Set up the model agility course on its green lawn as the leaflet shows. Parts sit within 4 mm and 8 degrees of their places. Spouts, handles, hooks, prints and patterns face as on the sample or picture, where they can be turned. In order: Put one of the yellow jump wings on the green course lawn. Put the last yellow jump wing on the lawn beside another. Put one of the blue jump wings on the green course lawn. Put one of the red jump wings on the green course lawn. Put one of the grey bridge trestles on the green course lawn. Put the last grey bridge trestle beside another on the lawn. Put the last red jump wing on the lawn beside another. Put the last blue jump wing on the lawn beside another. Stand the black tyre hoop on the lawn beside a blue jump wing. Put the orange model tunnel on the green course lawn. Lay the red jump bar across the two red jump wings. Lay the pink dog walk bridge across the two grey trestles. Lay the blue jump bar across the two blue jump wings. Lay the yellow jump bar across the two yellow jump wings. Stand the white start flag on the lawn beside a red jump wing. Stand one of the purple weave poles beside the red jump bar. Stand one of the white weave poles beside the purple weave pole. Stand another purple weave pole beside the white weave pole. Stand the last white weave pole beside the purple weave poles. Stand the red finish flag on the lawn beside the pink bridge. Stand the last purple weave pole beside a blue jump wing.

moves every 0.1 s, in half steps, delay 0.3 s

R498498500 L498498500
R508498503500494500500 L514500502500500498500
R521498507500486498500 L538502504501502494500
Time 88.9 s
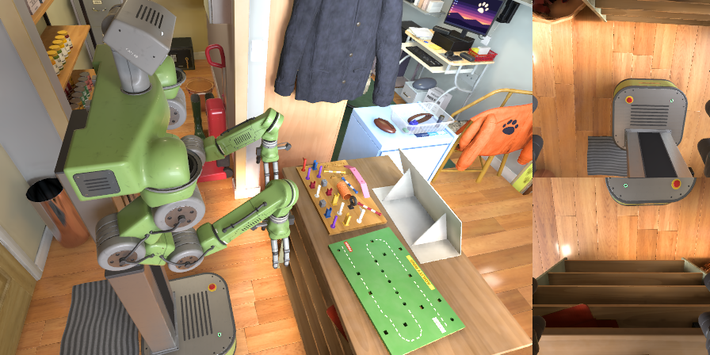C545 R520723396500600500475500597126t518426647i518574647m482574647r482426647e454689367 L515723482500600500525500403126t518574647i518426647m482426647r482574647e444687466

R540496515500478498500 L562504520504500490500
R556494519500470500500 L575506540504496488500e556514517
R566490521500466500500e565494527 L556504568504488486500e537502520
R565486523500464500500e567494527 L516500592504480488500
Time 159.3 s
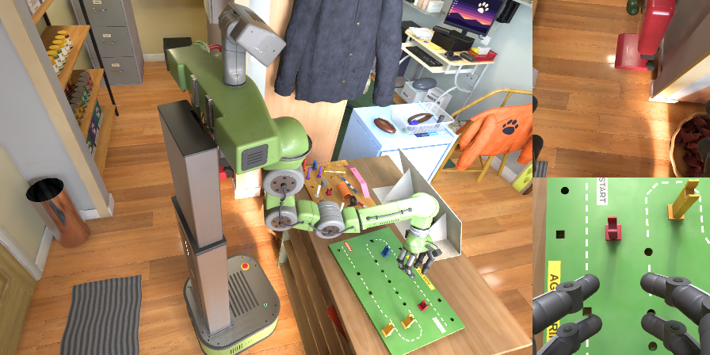C545 R644744390512592462406498466032t518476646i518524647m482524646r482475646e562703407 L429697605484587547595500531126t518574647i518426647m482426647r482574647e460694522

R451500602504500501500t500501500
R453500602504500501500i500499500m500499500r500501500
R453500602506500503500r500501500
R453500602
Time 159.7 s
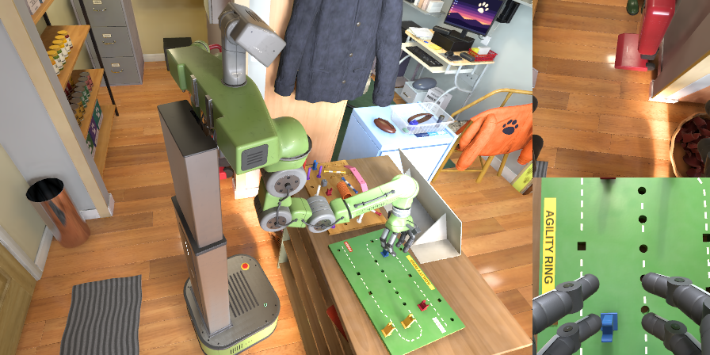C545 R634744411512593464406498466033t518476647i518524647m482525647r482475647e555704413 L429697605484587547595500531126t518574647i518426647m482426647r482574647e460694522

R452502600504500503500
R452500600504500501500
R452498600506498501500
R454498600506498503500
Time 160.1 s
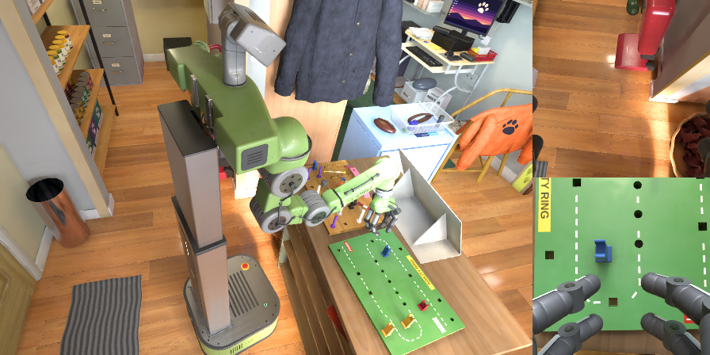C545 R624744433511594466406499465031t518477646i518523646m482524647r482476647e551703419 L429697605484587547595500531126t518574647i518426647m482426647r482574647e460694522

R454498598
R454500598504500501500
R454500598506500501500
R454498598
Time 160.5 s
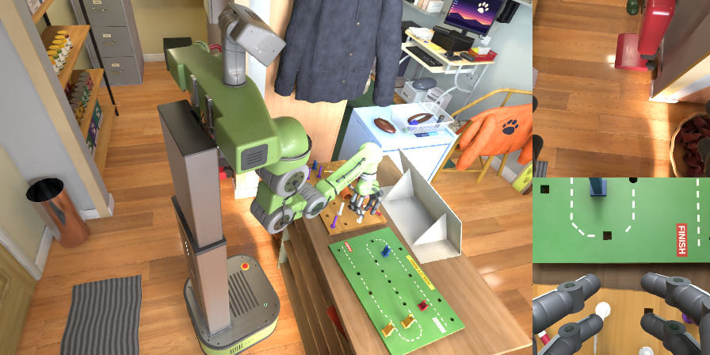C545 R614743454511594469407499464031t518477646i518523646m482524647r482476647e548702426 L429697605484587547595500531126t518574647i518426647m482426647r482574647e460694522

R452498598506498501500
R452498598506498501500
R454498598
R454498600506500503500
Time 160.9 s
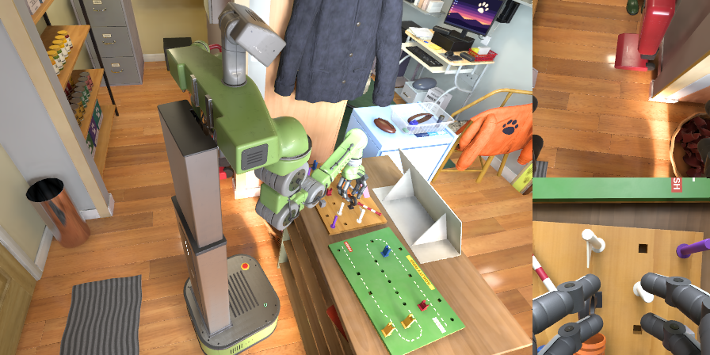C545 R605743476510595471407499464031t518477646i518523646m482524647r482476647e548700436 L429697605484587547595500531126t518574647i518426647m482426647r482574647e460694522

R454506596
R460526587506498501500
R466550572
R479560543
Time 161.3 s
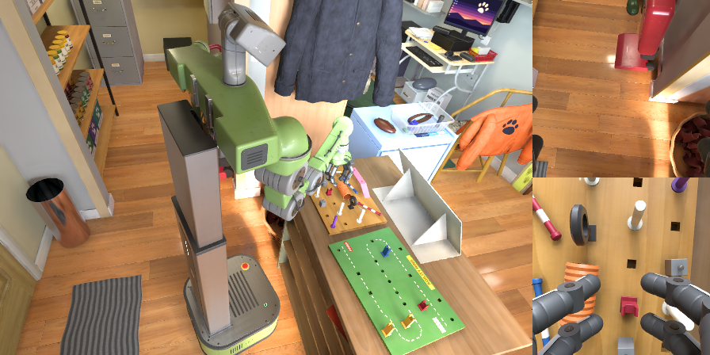C545 R595744497509596473407499464031t518477646i518523646m482524647r482476647e548697448 L429697605484587547595500531126t518574647i518426647m482426647r482574647e460694522

R491554517
R498532502
R499512496
hold
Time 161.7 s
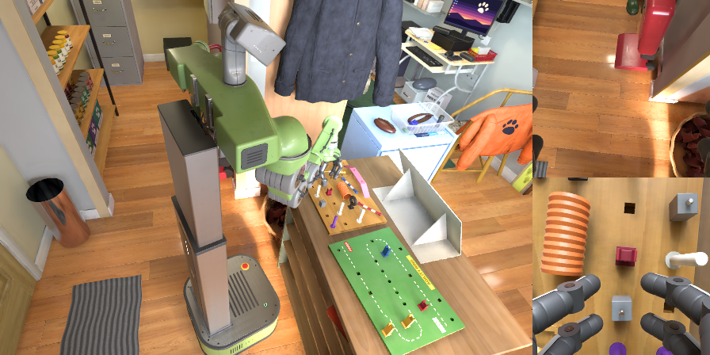C545 R589754510509596474407499463031t518477646i518523646m482524647r482476647e547699458 L429697605484587547595500531126t518574647i518426647m482426647r482574647e460694522

hold
hold
hold
hold
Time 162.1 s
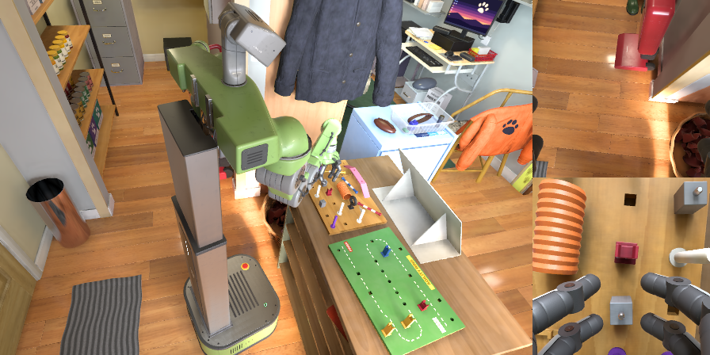C545 R588757510509596475407500463031t518477646i518523646m482524647r482476647e547701457 L429697605484587547595500531126t518574647i518426647m482426647r482574647e460694522

R501498496
hold
hold
hold
R499512496502502500500
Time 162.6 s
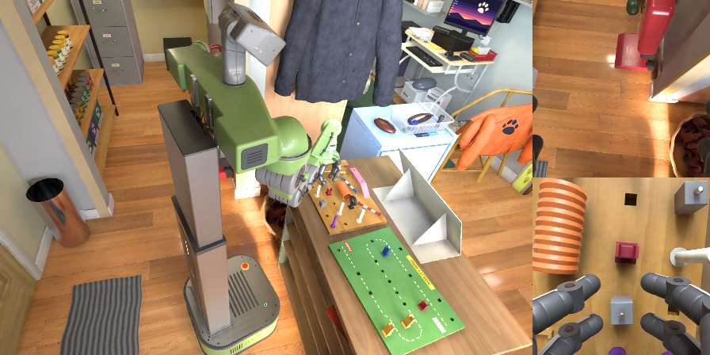C545 R589757510509596475407500463031t518477646i518523646m482524647r482476647e547702457 L429697605484587547595500531126t518574647i518426647m482426647r482574647e460694522

R499524494502504500500
R499530494
R501528496
R500516498
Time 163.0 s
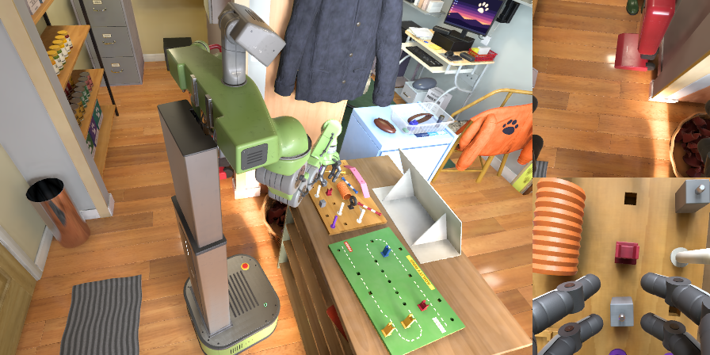C545 R588758510509597476407500464031t518477646i518523646m482524647r482476647e547702457 L429697605484587547595500531126t518574647i518426647m482426647r482574647e460694522

R498504498
hold
Rt500502500i500497500m500497500r500503500
Rt500505500i500495500m500495500r500505500
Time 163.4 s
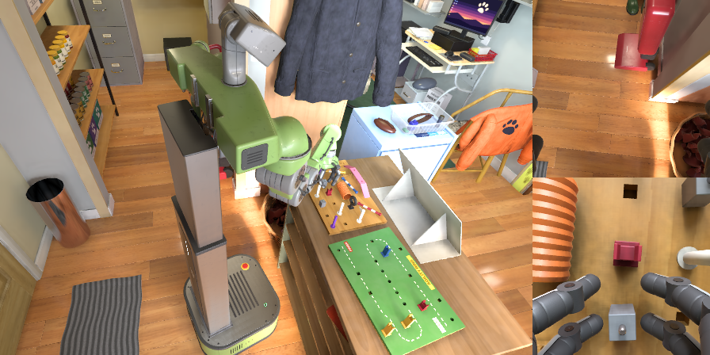C545 R589763510509597476406500465031t518477646i518523646m482524647r482476647e547704457 L429697605484587547595500531126t518574647i518426647m482426647r482574647e460694522

Rm500495500r500505500
Rt500505500i500495500m500495500r500505500
Rt500505500i500495500m500495500r500505500
Rt500503499i500495498m500495498r500505498
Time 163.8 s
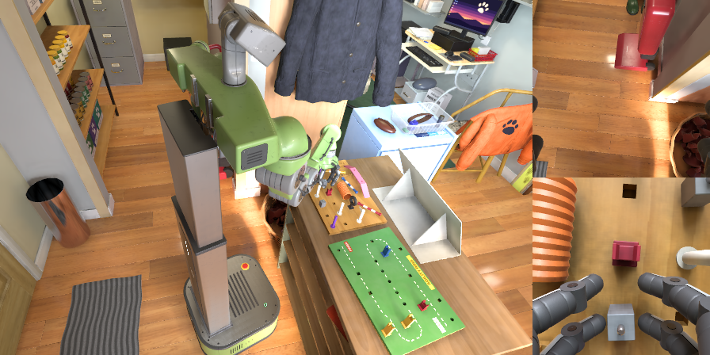C545 R588763510509597476406500465024t518480646i518520647m482520647r482480647e547704456 L429697605484587547595500531126t518574647i518426647m482426647r482574647e460694522

Rt500510496i500485494m500484493r500517493
Rt500517492i500475487m500473486r500528486
Rt500517491i500476487m500470484r500531484
Rt500510494i500486492m500472486r500529485
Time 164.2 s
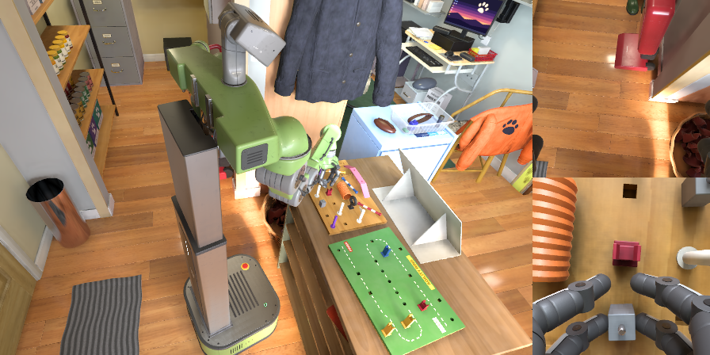C545 R589763510509597476406500465013t518485646i518514645m482517646r482483647e547704456 L429697605484587547595500531126t518574647i518426647m482426647r482574647e460694522

Rt500503498i500495498m500480492r500520491
Rt500495501i500505502m500490497r500510496
Rt500491503i500512504m500498499r500503499
Ri500511504m500497499
Rt500503499i500496498m500486494r500515494
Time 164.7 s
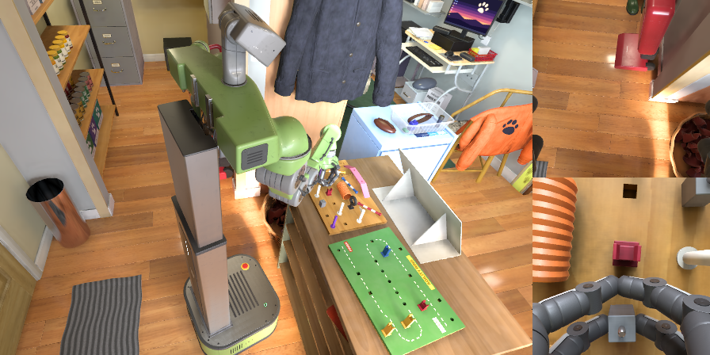C545 R589763510509597476406500465000t518492642i518504641m482516645r482484646e547704456 L429697605484587547595500531126t518574647i518426647m482426647r482574647e460694522

Rt500516492i500478489m500472486r500528486
R500496498t500522488i500470482m500463479r500537478
R498480498t500516491i500478486
R498458498t500509496i500488493m500471486r500529485
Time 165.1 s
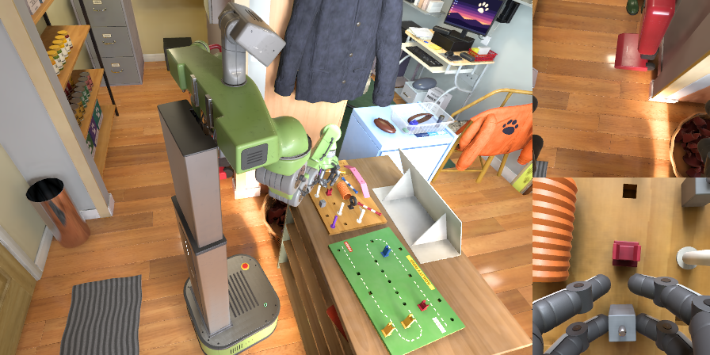C545 R589763510509597476406500465010t518486645i518512644m482517646r482483646e547704456 L429697605484587547595500531126t518574647i518426647m482426647r482574647e460694522

R498432498t500502499i500497499m500480492r500520492
R501412496t500495502i500506503m500490497r500511497
R504398490500502500500t500490503i500513505m500498499r500503499
R507398479500506500500m500497499
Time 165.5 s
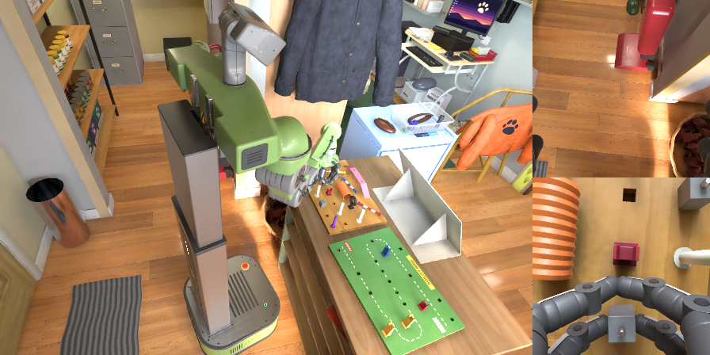C545 R589759510509597476407500465000t518493642i518503640m482516645r482484645e547703456 L429697605484587547595500531126t518574647i518426647m482426647r482574647e460694522

R521414455500516500500t500504498i500495497m500484493r500517493
R536438429498526502500t500518492i500476487m500470485r500530484
R545472408498532502500t500523489i500470482m500463479r500537479
R546498400498534502500t500515492i500480488r500536479
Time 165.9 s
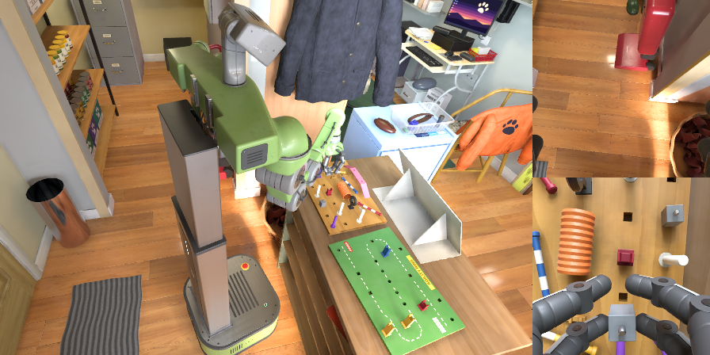C545 R589740508509597477406501466013t518484645i518513644m482518646r482483646e547694456 L429697605484587547595500531126t518574647i518426647m482426647r482574647e460694522

R545514398498536502500t500508496i500489494m500471486r500529486
R543518397498536500500t500501499i500498499m500480492r500520491
R539518397498536500500t500494502i500507504m500490497r500510497
R535518396498536500500t500489504i500514506m500497500r500503500
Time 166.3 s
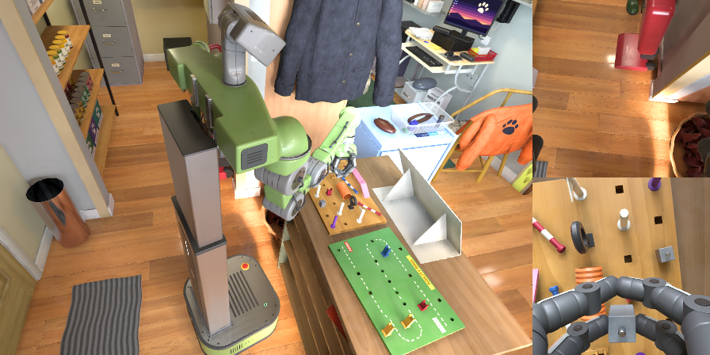C545 R598732492503597475401500486000t518493642i518503640m482516645r482484645e550687446 L429697605484587547595500531126t518574647i518426647m482426647r482574647e460694522

R531518396498536500500t500491503i500512505m500497499r500503499
R529520393498536500500t500505498i500494497m500483493r500517493
R525518393500536500500t500519491i500475486m500469484r500531484
R521518392500536500500t500523488i500469481m500463478r500537478
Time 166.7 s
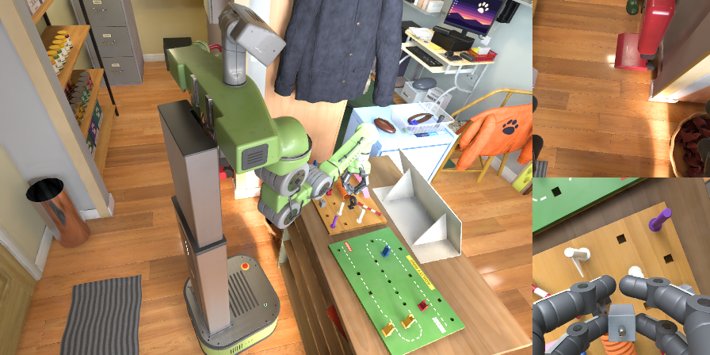C545 R606736471497597475401500512007t518487644i518509643m482517646r482483646e552690435 L429697605484587547595500531126t518574647i518426647m482426647r482574647e460694522

R517518393498536500500t500515492i500480487m500464479
R513518393498536500500t500508496i500489494m500471485r500529485
R507518392498536500500t500501499i500498499m500480491r500520491
R503518391498536500500t500494502i500507503m500490496r500511496
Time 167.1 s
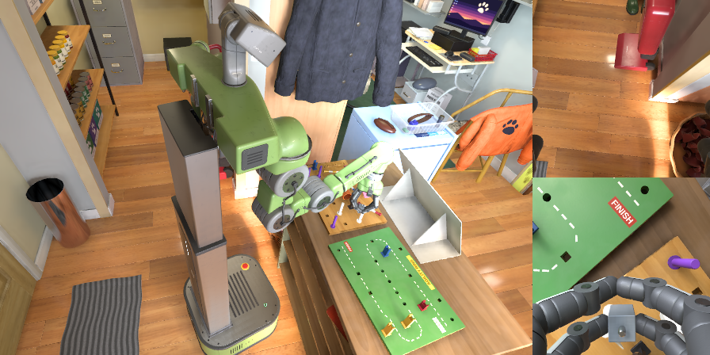C545 R612740449490597477408499538000t518493641i518503639m482516646r482484646e552693424 L429697605484587547595500531126t518574647i518426647m482426647r482574647e460694522

R499520391498536500500t500489504i500514506m500498500r500503500
R497520390500536500500m500497499r500503499
R493518390500536500500t500505498i500494497m500483493r500517493
R489516389498534500500t500519491i500475486m500469484r500531483
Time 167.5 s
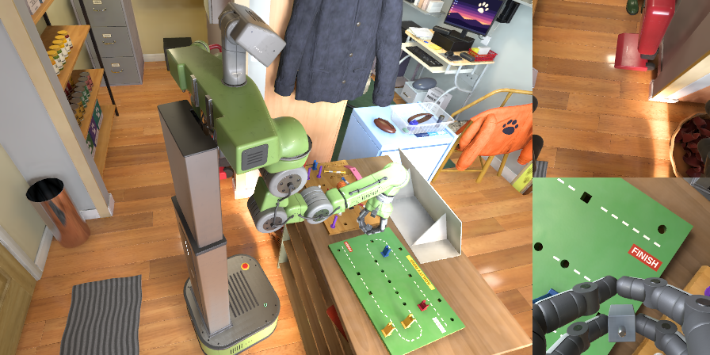C545 R614744427484597480421500561000t518490642i518505640m482517646r482484646e551696415 L429697605484587547595500531126t518574647i518426647m482426647r482574647e460694522

R485518392498534502500t500523488i500469481m500463478r500537478
R481518394498534500500t500515492i500480488m500464479
R481518394498534500500t500508496i500489494m500471485r500529485
R480522400498532500500t500501500i500498500m500480492r500520492
